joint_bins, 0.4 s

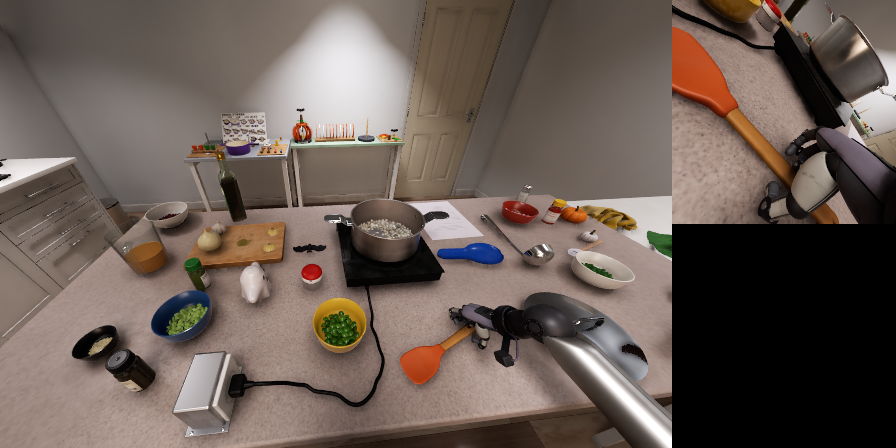R joints 140 112 41 114 -98 -59 -13, 408 -365 909, 0 -1 -100, 94 35 -1, 25, tips 13 14 91, 13 66 92, 5 37 58, -8 34 53. Torso joints 775. Base. Head -6 35. Camera 137 -11 1465, 81 -8 -58, -10 -99 0

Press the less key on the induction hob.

130 125 144 132 135 111 132 76 128 128 128 128 128 128 128 127 129 128 128 129 128 128 128 128 128 128
